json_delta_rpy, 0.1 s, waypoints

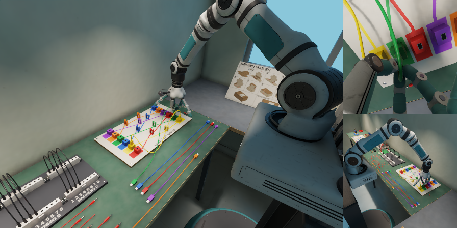R 579 -255 838, 0 0 -100, 9 -100 0, 4, tips 0 -9 144, 111 -36 130, 7 8 145, -7 8 145, -111 -36 130. Base. Camera 162 532 1367, 41 -74 -54, -85 -52 7

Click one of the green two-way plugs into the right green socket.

{"arm": {"position": {"x": 0.0, "y": -0.1, "z": 0.2}, "rotation": {"roll": 0.2, "pitch": -0.1, "yaw": 0.0}, "grip": 0.05, "thumb": {"thumb_x": 0.0, "thumb_y": 26.2, "thumb_z": -20.1}, "index": {"index_x": -2.4, "index_y": 0.7, "index_z": 2.4}, "middle": {"middle_x": -15.7, "middle_y": -19.3, "middle_z": -17.3}, "ring": {"ring_x": 15.6, "ring_y": -20.4, "ring_z": -18.3}, "little": {"little_x": 2.0, "little_y": 1.0, "little_z": 2.0}}, "base": {"forward": -0.1, "left": 0.3, "turn_left": 0.0}}
